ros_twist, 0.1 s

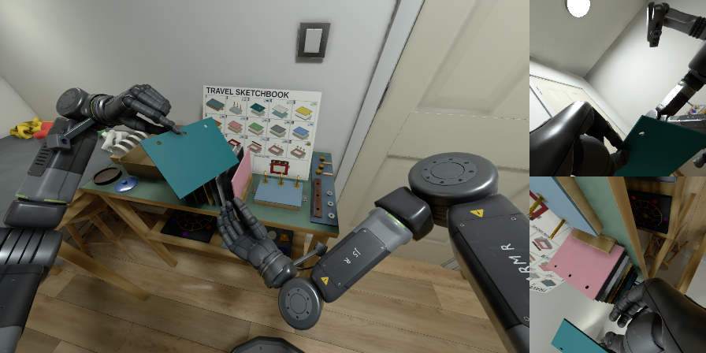R 420 93 936, 59 51 62, 39 49 -78, 13, tips 15 33 125, 21 61 125, 4 60 126, -13 61 122, -28 63 109. L 486 215 1084, -3 -85 -52, 26 50 -83, 0, tips 16 -40 124, 16 -52 125, 6 -45 63, -10 -43 56, -22 -42 51. Base. Head 4 33. Camera 172 8 1259, 73 6 -68, 7 -100 -1

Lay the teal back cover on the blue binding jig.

right_twist: {linear: {x: 0.005, y: 0.062, z: 0.046}, angular: {x: 0.30, y: -0.34, z: 0.49}}
right_gripper: {position: 0.013}
right_thumb: {thumb_x: 0.000, thumb_y: 0.000, thumb_z: 0.000}
right_index: {index_x: 0.000, index_y: 0.000, index_z: 0.000}
right_middle: {middle_x: 0.000, middle_y: 0.000, middle_z: 0.000}
right_ring: {ring_x: 0.000, ring_y: 0.000, ring_z: 0.000}
right_little: {little_x: 0.000, little_y: 0.000, little_z: 0.000}
left_twist: {linear: {x: 0.000, y: 0.000, z: 0.000}, angular: {x: 0.00, y: 0.00, z: 0.00}}
left_gripper: {position: 0.000}
left_thumb: {thumb_x: 0.000, thumb_y: 0.000, thumb_z: 0.000}
left_index: {index_x: 0.000, index_y: 0.000, index_z: 0.000}
left_middle: {middle_x: 0.000, middle_y: 0.000, middle_z: 0.000}
left_ring: {ring_x: 0.000, ring_y: 0.000, ring_z: 0.000}
left_little: {little_x: 0.000, little_y: 0.000, little_z: 0.000}
cmd_vel: {linear: {x: 0.000, y: 0.000}, angular: {z: 0.00}}
head: {pan: 0.00, tilt: 0.00}
